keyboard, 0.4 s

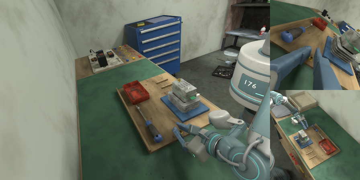R 101 440 340, -42 43 80, 80 -23 55, 12. Base. Camera 1317, -9 57 82, 99 16 0

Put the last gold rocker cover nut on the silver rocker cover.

> f4 w1 x5
